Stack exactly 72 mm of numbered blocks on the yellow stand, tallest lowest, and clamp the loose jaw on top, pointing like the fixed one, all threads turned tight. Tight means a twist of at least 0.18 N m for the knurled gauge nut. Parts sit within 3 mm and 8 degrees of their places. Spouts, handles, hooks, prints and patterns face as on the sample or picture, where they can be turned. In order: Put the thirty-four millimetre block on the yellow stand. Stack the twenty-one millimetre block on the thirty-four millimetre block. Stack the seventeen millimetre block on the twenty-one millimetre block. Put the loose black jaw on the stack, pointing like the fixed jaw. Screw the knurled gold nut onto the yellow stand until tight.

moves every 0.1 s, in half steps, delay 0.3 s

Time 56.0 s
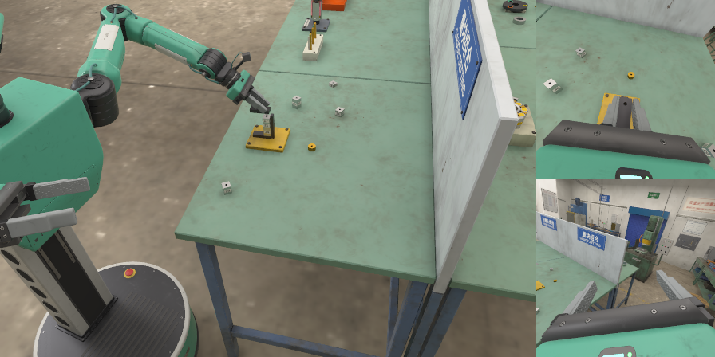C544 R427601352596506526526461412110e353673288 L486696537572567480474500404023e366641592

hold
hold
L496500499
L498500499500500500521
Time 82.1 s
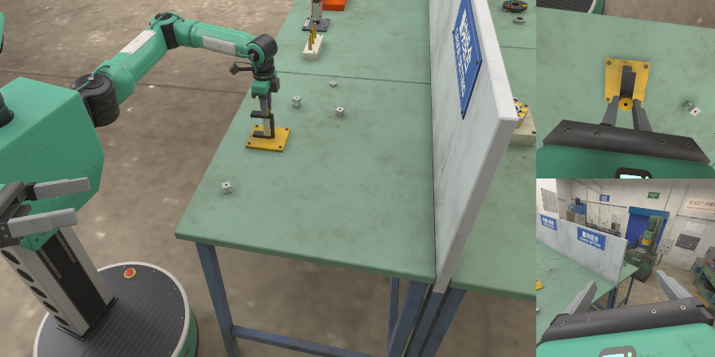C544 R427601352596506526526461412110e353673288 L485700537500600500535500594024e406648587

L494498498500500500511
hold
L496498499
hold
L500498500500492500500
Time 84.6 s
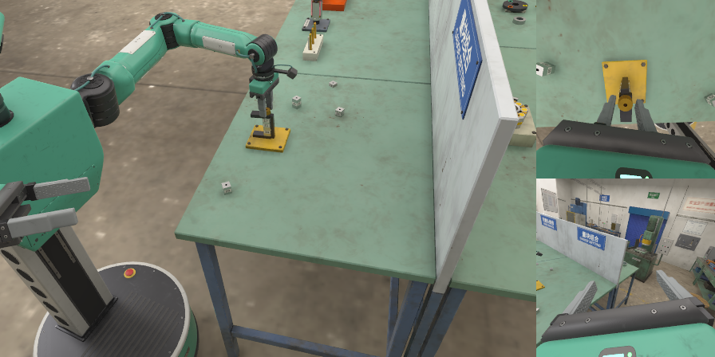C544 R427601352596506526526461412110e353673288 L485700537499600500472500404035e406648587

L496498499500386500500e504504500
L496496499500388500500
L498496499501388498500
L498498499500388500500
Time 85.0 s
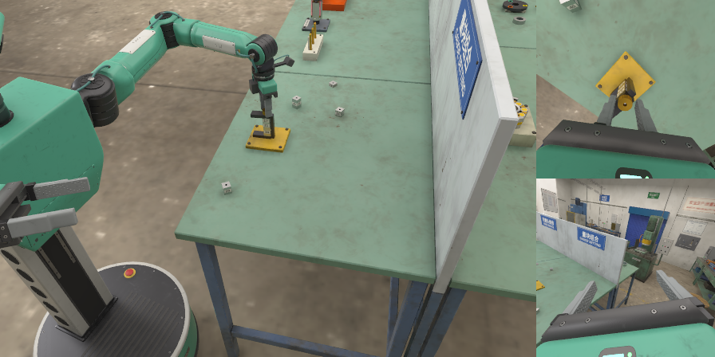C544 R427601352596506526526461412110e353673288 L485700537499600500550500414035e406647587

L498498499500388500500
L498498499500392500500e504504500
L498498499500412500500
L496496499500438500500
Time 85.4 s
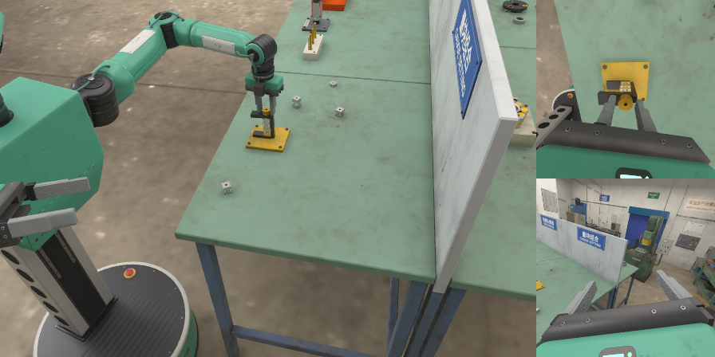C544 R427601352596506526526461412110e353673288 L485700537499600500597500476035e406647587

L496498499500466500500
hold
hold
L498496499500500500464
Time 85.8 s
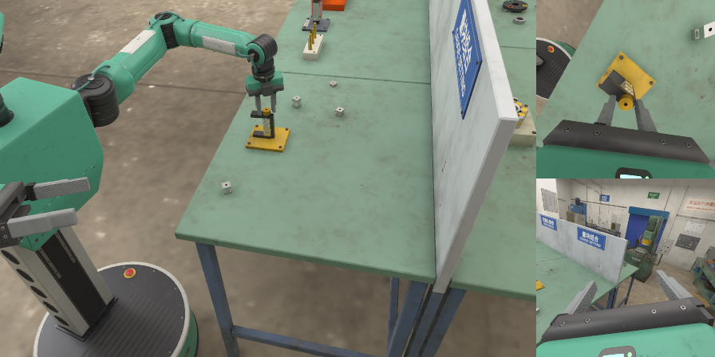C544 R427601352596506526526461412110e353673288 L485700537500600500595500532035e406647587

hold
hold
hold
L496498499500508500500
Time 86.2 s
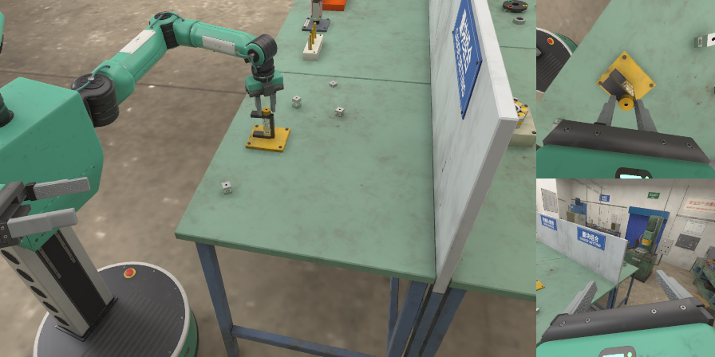C544 R427601352596506526526461412110e353673288 L485700537500600500594500534025e406647587

L496498499500544500500
L496498499500584500500
L496498499500604500500
L496498499500608500500e504504500
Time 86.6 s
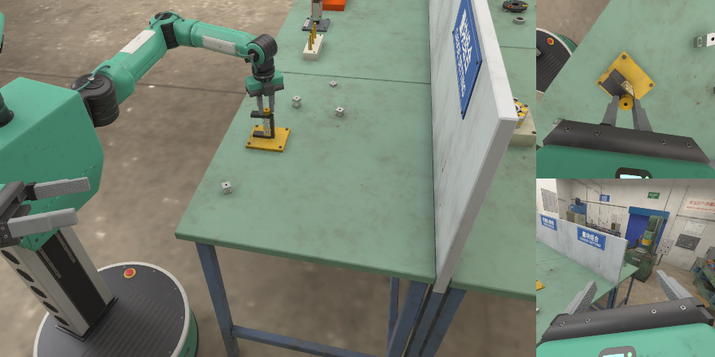C544 R427601352596506526526461412110e353673288 L485700537500600500596500530025e406647587

L498498499500608500500
L498498499500608500500
L498498499501608498500
L498498499501608498500
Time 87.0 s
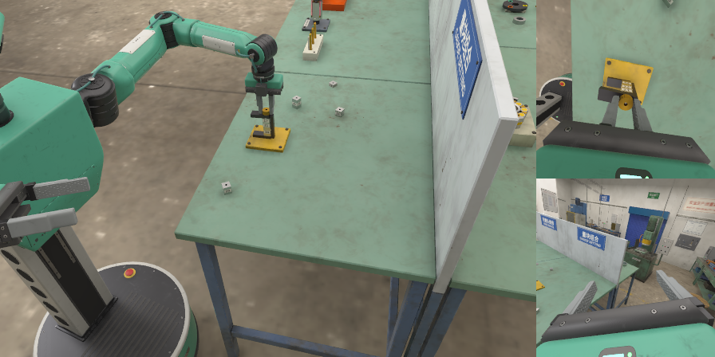C544 R427601352596506526526461412110e353673288 L485700537499600500591501458025e406648587

L498498499501608498500e502504501
L498498499501608498500
L499498497501608498500
L499498497501608498500
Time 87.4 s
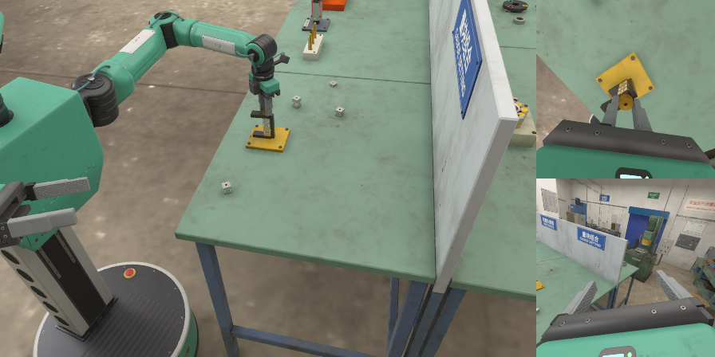C544 R427601352596506526526461412110e353673288 L485700537499600500536500407025e406647587

L499498497501608498500
L499498497501608498500e502504501
L499498497501608498500
L500498496501608498500
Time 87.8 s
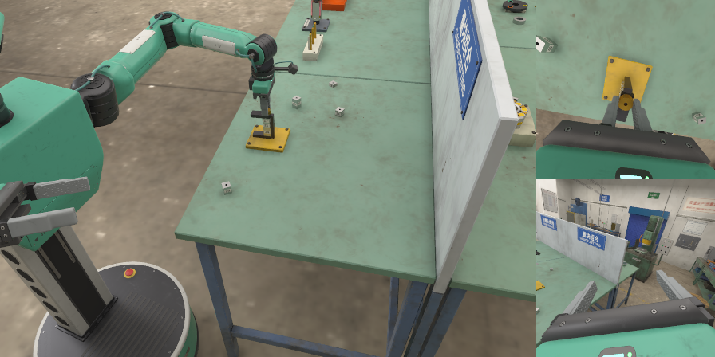C544 R427601352596506526526461412110e353673288 L485700537499600500461500408025e406647587

L500498496501608498500
L498498495501608498500
L498498495501610498500e502504501
L498498495501610498500
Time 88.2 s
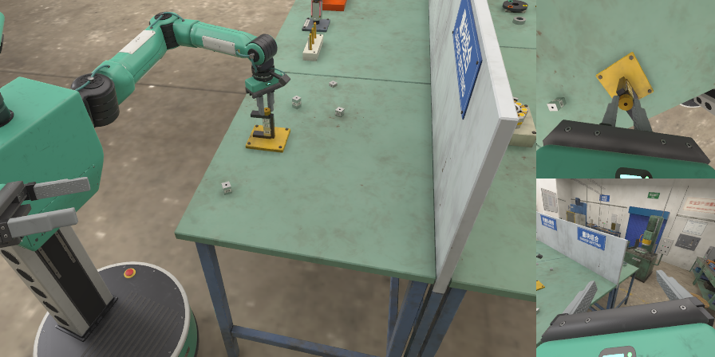C544 R427601352596506526526461412110e353673288 L485700537499600500408500461025e406647587

L498498495499610497500
L498498495499608497500
L496498494498608499500
L496498494498608499500
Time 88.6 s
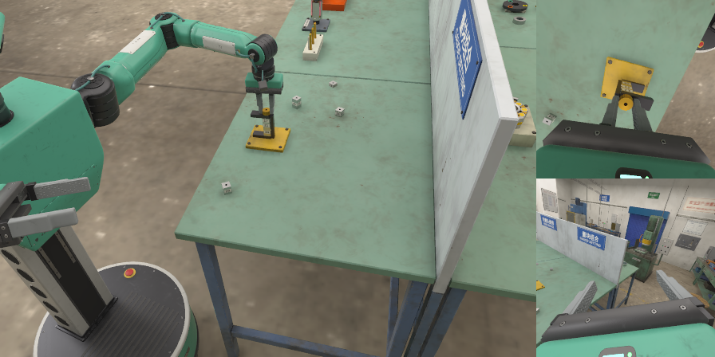C544 R427601352596506526526461412110e353673288 L485700537500600501407499537025e406648587

L495498496498608499500e502506501
L495498496500608500500
L495498496500608500500
L495498496500602500500
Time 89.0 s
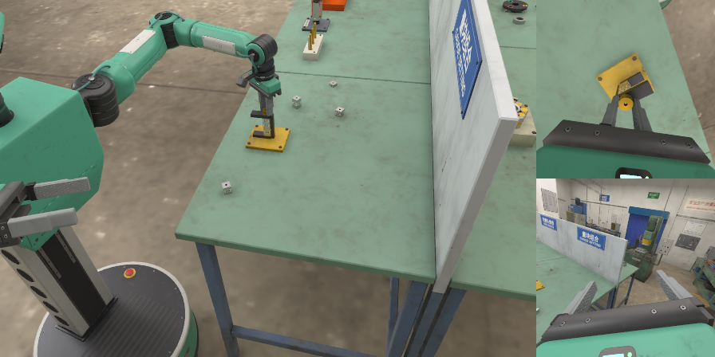C544 R427601352596506526526461412110e353673288 L485700537500600500459500591025e406648587

L495498496500564500500
L494498498500526500500
hold
hold
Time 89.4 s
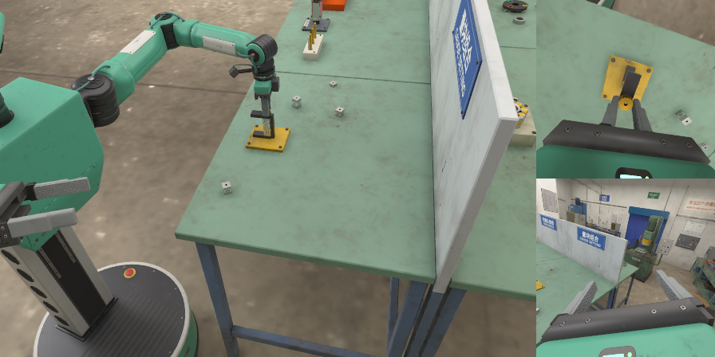C544 R427601352596506526526461412110e353673288 L485700537500600500530500595025e406648587

L494498498500500500511
hold
hold
hold
